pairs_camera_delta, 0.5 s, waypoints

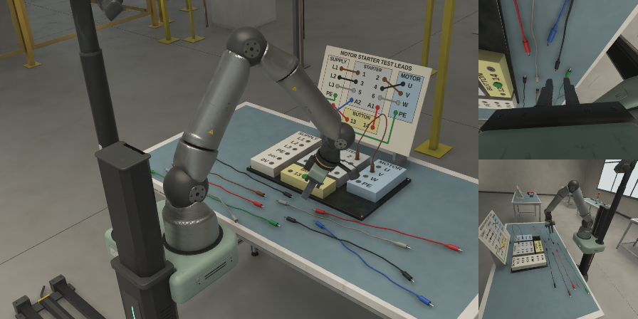R 200 96 1677, -33 71 62, -42 47 -77, 20. Base. Camera 1888, -7 -87 -49

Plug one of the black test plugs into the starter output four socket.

position x=-6 y=+31 z=+10 rotation rx=+5.0 ry=+8.0 rz=+12.1 | base forward=+0 left=+0 turn_left=+0.0
